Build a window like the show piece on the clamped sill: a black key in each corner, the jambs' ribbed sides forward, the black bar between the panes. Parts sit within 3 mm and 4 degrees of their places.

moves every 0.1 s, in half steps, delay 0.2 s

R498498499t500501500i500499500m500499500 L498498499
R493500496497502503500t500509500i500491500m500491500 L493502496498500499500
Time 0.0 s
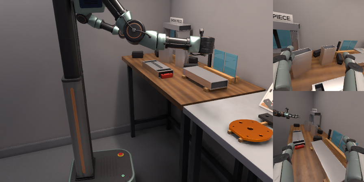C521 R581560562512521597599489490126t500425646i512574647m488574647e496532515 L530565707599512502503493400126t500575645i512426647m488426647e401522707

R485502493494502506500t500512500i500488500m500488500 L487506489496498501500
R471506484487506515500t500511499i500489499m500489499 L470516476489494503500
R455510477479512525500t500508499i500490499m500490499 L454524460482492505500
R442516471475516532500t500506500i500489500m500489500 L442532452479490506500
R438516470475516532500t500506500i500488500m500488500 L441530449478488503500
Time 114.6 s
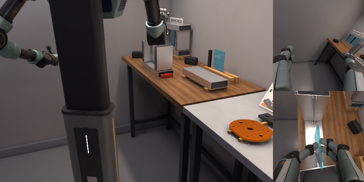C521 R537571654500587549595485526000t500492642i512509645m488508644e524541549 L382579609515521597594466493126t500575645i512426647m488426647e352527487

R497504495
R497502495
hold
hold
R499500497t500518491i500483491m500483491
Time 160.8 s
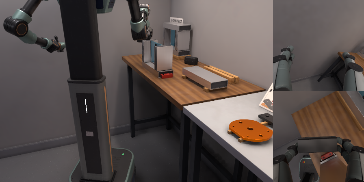C521 R514566727499590543600505492094t500442646i512553647m488553647e504547633 L361579707515520597594466492126t500575645i512426647m488426647e332527585

R537454400491462495500
R535474406489462494500
R525492422487468494500
R517504442489476496500
R510508470494486500500
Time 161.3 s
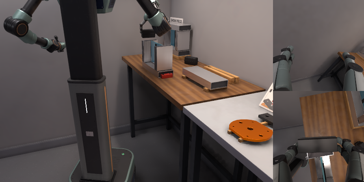C521 R522554702492593536597500522094t500442646i512553647m488553647e537537614 L362579707515520597594466492126t500575645i512426647m488426647e332527585

R504508489
R501506498498498499500
hold
hold
hold
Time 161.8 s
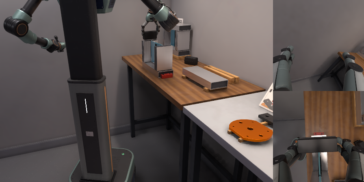C521 R524556697490595531595500531094t500442646i512553647m488553647e546529606 L362579707515520597594466492126t500575645i512426647m488426647e332527585

R501502496
R501510496
R501520496501500498500
R501528498
R501530498
R501528498t500518501i500486500m500486500
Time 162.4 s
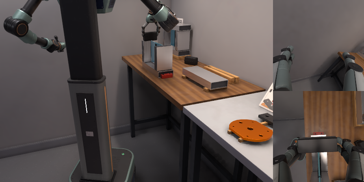C521 R525559697490595531595500531094t500442646i512553647m488553647e545530606 L362579707515520597594466492126t500575645i512426647m488426647e332527585

R500520500t500506500i500495500m500495500
R500510500t500499500i500501500m500501500
R501502498t500498500i500502500m500502500
Rt500497500i500503500m500503500
R499498497t500497500i500504500m500504500
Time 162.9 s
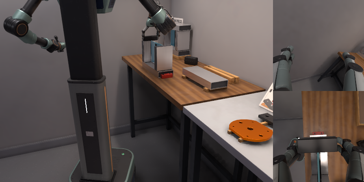C521 R525565697490595531595500531096t500440645i512554646m488554646e542534604 L362579707515520597594466492126t500575645i512426647m488426647e332527585

Rt500495500i500507500m500508500
Rt500497500i500506500
Rt500499500m500504500
Rt500501500i500502500
hold
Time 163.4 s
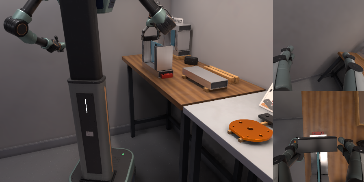C521 R525565697491595531595499531110t500434645i512561647m488562647e542533604 L362579707515520597594466492126t500575645i512426647m488426647e332527585

hold
hold
hold
R498498499
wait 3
R499492497t500496500i500505500m500505500
R499482497
R504468499i500503500
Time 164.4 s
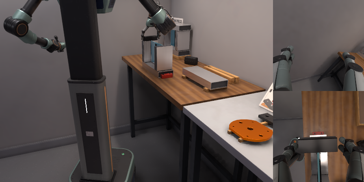C521 R525565697491595531595499531110t500435645i512563647m488563647e541534604 L362579707515520597594466492126t500575645i512426647m488426647e332527585

R513456500502504501500
R533454502501514503500
R558458502501522503500
R587474505501532503500
R605490507503540505500
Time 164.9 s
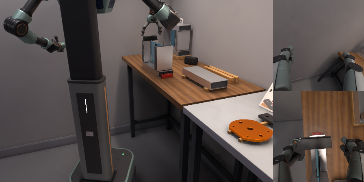C521 R528557697491594532596500527119t500431645i512568647m488568647e550526605 L362579707515520597594466492126t500575645i512426647m488426647e332527585

R613508507503542505500
R619520509503544503500
R613532509504542501500
R610540510502542501500
R606552509500542500500
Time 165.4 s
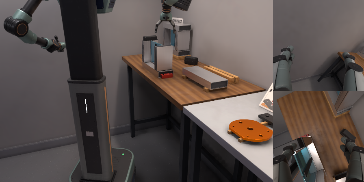C521 R555556699500594535600503492119t500431645i512568647m488568647e565501600 L362579707515520597594466492126t500575645i512426647m488426647e332527585

R603562508501540498500
R596572508501540498500
R590578508499540497500
R580586507497538495500
R573592507497536495500
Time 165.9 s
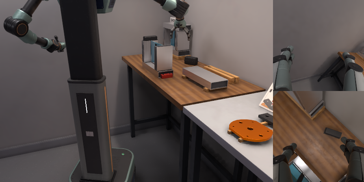C521 R584571702512594533590504456119t500431645i512568647m488568647e559514605 L362579707515521597594466492126t500575645i512426647m488426647e332527585

R559586506497532495500
R546574507497526497500
R528554505497518497500
R516534503499512497500
R504514499
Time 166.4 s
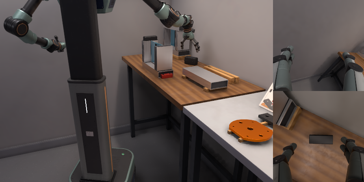C521 R603593703522594526573502431119t500431645i512568647m488568647e548526621 L362579707515521597594466492126t500575645i512426647m488426647e332527585

hold
hold
hold
hold
hold
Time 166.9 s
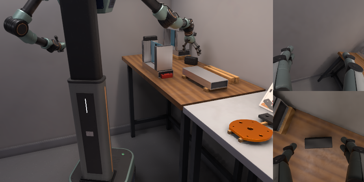C521 R605598703524594524569501428119t500431645i512568647m488568647e546527626 L362579707515520597594466492126t500575645i512426647m488426647e332527585

hold
R500496500
hold
R498498499
hold
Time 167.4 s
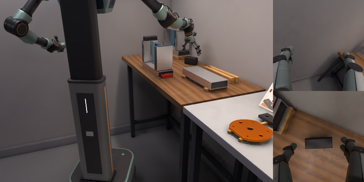C521 R605598704524594524569501428119t500431645i512568647m488568647e546527626 L362579707515520597594466492126t500575645i512426647m488426647e332527585

hold
R499502497
R497512497
R497524497
R497534497501500498500
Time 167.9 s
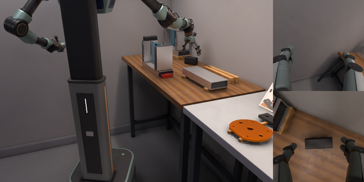C521 R605599704524594524569501428119t500431645i512568647m488568647e546527626 L362579707515520597594466492126t500575645i512426647m488426647e332527585

R499540496
R497540497t500507500i500496500m500496500
R498528499t500514500i500488500m500488500
R499518497i500488500m500488500
Rt500504501i500499500m500499500
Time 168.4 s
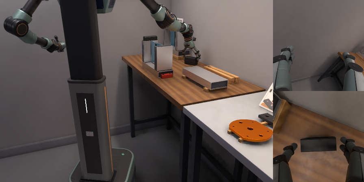C521 R605609704525594524569500428112t500435645i512565647m488565647e543528630 L362579707515521597594466492126t500575645i512426647m488426647e332527585

R499500497t500510502i500492502m500492502
Rt500525501i500480502m500481502
Rt500537497i500470500m500470500
Rt500536496
Rt500538494i500469498m500470498
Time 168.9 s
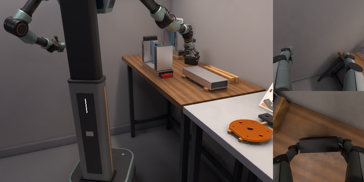C521 R605610704525594524569500428094t500445647i512556648m488556648e542528632 L362579707515520597594466492126t500575645i512426647m488426647e332527585

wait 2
Rt500537495
R499496497
R498490499
R497482501
R487462508500496500500t500536496i500471499m500471499
R474444517499490502500
R454426531501480504500
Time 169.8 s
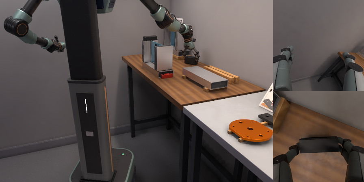C521 R604609704525594524569500428093t500446646i512556647m488556647e543528631 L362579707515521597594466492126t500575645i512426647m488426647e332527585

R442418542501476504500
R440422544501474504500
R444430543499476504500
R459450531499482504500
R473468519499488502500
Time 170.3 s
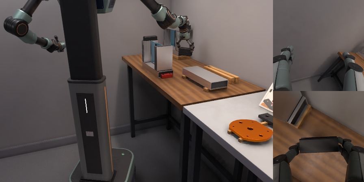C521 R593591713518594528580502440093t500446646i512556647m488556647e544528627 L362579707515520597594466492126t500575645i512426647m488426647e332527585

R487484506501494503500
hold
hold
hold
hold
